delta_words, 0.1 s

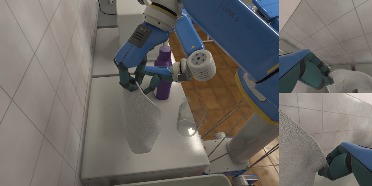R -6 448 393, -57 74 -36, -67 -17 72, 0, tips 15 38 125, 22 51 126, 5 53 126. L -16 291 287, 0 100 -1, 70 1 72, 1, tips 15 -33 125, 21 -48 125, 6 -50 125. Base. Camera 763, 0 75 66, 100 0 0

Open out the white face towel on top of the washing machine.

R right 6 down 1 away 24 tipaway 4 ccw 7 tipright 5t504535483i496476488m500488493 L right 11 down 25 away 6 cw 6 close 1t504465485i497522488m499512493 B500500500
